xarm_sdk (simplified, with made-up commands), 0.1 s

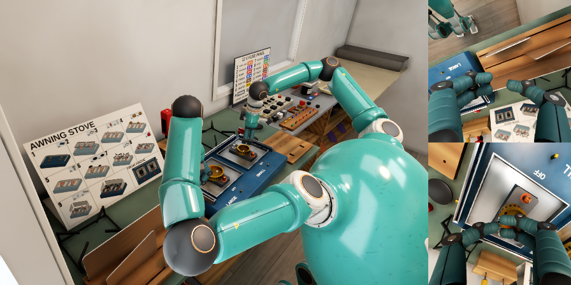R 507 -35 118, 11 1 -99, -70 71 -6, 0, tips 0 -10 130, 12 8 131, -12 7 130. L 331 391 224, 0 0 -100, 25 97 0, 20, tips 0 19 129, 12 -18 131, -12 -18 131. Base. Camera -137 725 752, 62 -56 -55, -64 -76 5
right.set_servo_cartesian([507.4, -35.2, 118.1, -176.3, 4.8, -134.9])
right.set_gripper_position(0)
right.move_thumb(0.0, -9.6, 129.8)
right.move_index(11.5, 7.8, 131.3)
right.move_middle(-11.5, 7.0, 129.8)
left.set_servo_cartesian([330.7, 391.4, 224.2, -179.9, 0.1, 165.4])
left.set_gripper_position(138)
left.move_thumb(0.0, 19.2, 129.3)
left.move_index(11.5, -18.4, 130.7)
left.move_middle(-11.5, -18.2, 130.8)
base.move(0.0, 0.0, 0.0)

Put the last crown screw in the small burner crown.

right.set_servo_cartesian([506.7, -24.6, 110.0, -176.3, 5.3, -137.2])
right.set_gripper_position(2)
right.move_thumb(0.0, -8.4, 128.6)
right.move_index(11.5, 6.1, 129.9)
right.move_middle(-11.5, 6.8, 129.7)
left.set_servo_cartesian([330.6, 391.3, 224.3, -179.9, 0.1, 165.4])
left.move_thumb(0.0, 19.0, 129.4)
left.move_index(11.5, -18.5, 130.6)
left.move_middle(-11.5, -18.7, 131.2)
base.move(-0.1, 0.0, 0.0)
